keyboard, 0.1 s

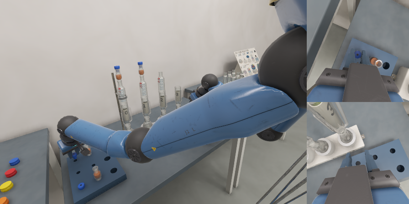R 201 390 803, -21 82 53, 93 0 37, 42. L -424 459 552, -37 87 34, 68 0 73, 21. Camera 533, -4 39 92, 100 9 0

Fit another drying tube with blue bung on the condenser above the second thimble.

L> d9 r16 w6 x9
